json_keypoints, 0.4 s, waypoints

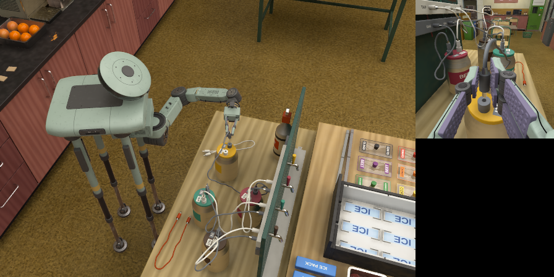R 616 -58 291, -17 -98 -10, -99 17 0, 16. Base. Camera 504 -1463 1822, 0 67 -75, 100 -4 -4
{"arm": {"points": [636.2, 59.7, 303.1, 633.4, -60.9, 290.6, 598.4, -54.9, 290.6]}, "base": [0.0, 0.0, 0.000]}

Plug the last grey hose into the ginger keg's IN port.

{"arm": {"points": [634.0, 51.4, 294.4, 624.5, -68.3, 286.6, 604.8, -65.1, 286.6]}, "base": [0.3, 0.2, 0.000]}
